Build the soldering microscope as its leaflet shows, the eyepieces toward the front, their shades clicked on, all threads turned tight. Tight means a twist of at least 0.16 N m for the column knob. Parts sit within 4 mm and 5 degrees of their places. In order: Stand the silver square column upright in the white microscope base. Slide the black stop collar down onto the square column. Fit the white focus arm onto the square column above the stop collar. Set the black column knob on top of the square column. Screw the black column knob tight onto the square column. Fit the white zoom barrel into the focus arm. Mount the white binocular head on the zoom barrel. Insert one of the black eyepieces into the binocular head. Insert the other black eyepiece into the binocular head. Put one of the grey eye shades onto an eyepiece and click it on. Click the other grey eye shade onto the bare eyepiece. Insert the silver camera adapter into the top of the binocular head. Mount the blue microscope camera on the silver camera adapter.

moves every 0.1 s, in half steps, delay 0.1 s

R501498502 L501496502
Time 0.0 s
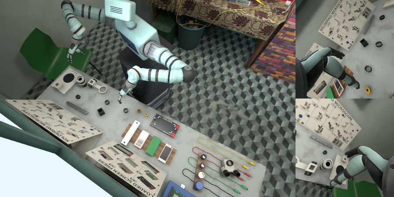C562 R361717446500600500425500434081t513490603i518589604m503590605e344677529 L448735378500600500575500566081t513510603i518411604m503410605e540687386

L511488493503500503500
L525474477508498506500
L543468458513494511500
L557472441519494516500
L562484432519492518500
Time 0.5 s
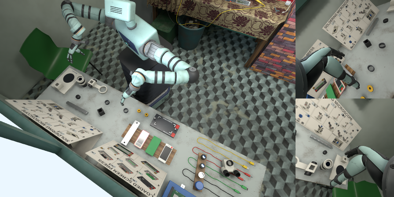C562 R361717446500600500425500434081t513490603i518589604m503590605e344677528 L455730371493599508573499568081t513510603i518411604m503410605e547693389

L563494425518490520500
L553504434513492519500
L537510453506494515500
L522508475500496508500
L509502494499498502500
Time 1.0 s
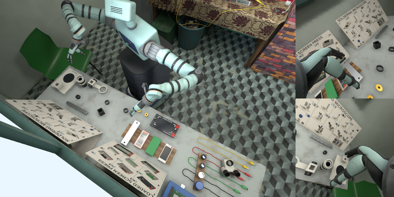C562 R361717446500600500425500434081t513490603i518589604m503590605e344677529 L468731354476595520569502573081t513510603i518411604m503410605e557708397

hold
hold
hold
hold
R501496504 L501494504
L500492506
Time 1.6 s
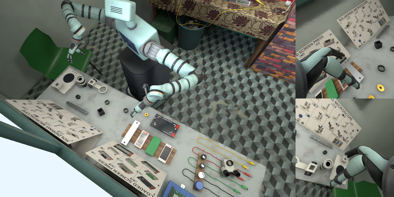C562 R361717446500600500425500434081t513490603i518589604m503590605e344677528 L468731353475595520568503573081t513510603i518411604m503410605e557710398

hold
hold
L501496502
hold
R501492504 L501490504
R503476505498500501500e510470506 L503474505e502476501
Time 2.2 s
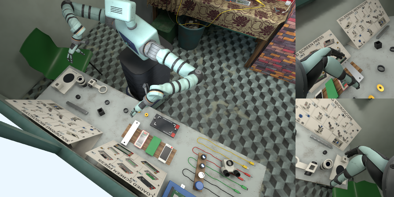C562 R361717446500600500425500434081t513490603i518589604m503590605e344677529 L468731354475595520568503573081t513510603i518411604m503410605e557709398

R503458505e517446510 L503458505498500501500e504458501
R503448505e519438509 L503450505e502448499
R501452504e516446506 L501450504e499450496
R496460501e514452505 L498458501e498454494
R496478499e511458501 L496474499e499454498
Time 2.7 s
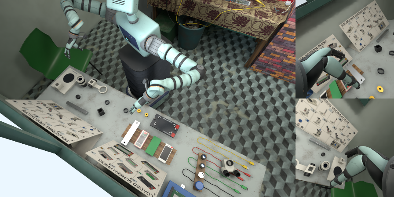C562 R362705447500600500425499434081t513490603i518589604m503590605e348664531 L469719354475595519568504573081t513510603i518411604m503410605e558699398

R496494499e506478498 L496492501e499474498
R499502502500500500500 Le500496500
hold
hold
R501494504500500500500 L501494502500500500500
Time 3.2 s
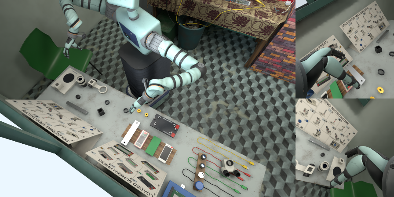C562 R361704446500600500425500434081t513490603i518589604m503590605e349659531 L468718354475595519568503573081t513510603i518411604m503410605e558694398

B501501500
B504508502
L501496502 B509520505
B515533507
B520543509
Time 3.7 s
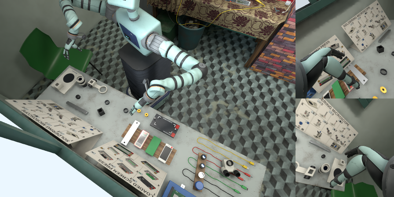C562 R362704441500600499426500433081t513490603i518589604m503590605e351659526 L471717349475595518568503574081t513510603i518411604m503410605e560694394

B522549510
B523551511
L502492508500500500500 B523550511
B521544510
B516535508
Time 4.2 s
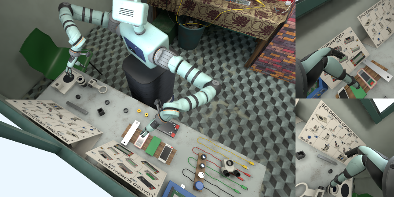C562 R375704405500600501428500430081t513490603i518589604m503590605e358659494 L487718318474595519564503576081t513510603i518411604m503410605e573694370

R496496509 B511523505
B505510502
hold
hold
hold
